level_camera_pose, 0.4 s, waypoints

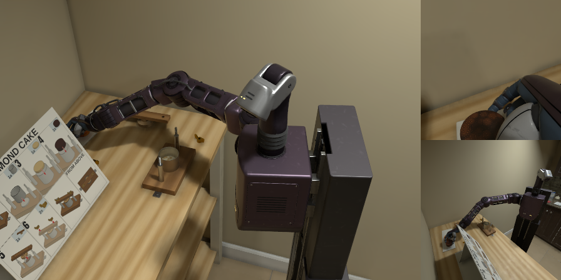R -486 1136 1267, -62 71 -33, -47 0 88, 33, tips 13 7 105, 13 67 105, 5 38 53, -9 35 47, -18 35 43. Base. Camera 2042, 0 67 74, 100 1 0
R379784567438571467453500588033t500500500i500500500m500500500r500500500l500500500 B500500500

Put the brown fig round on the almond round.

R404765566445571456438501578018t500508499i501492499
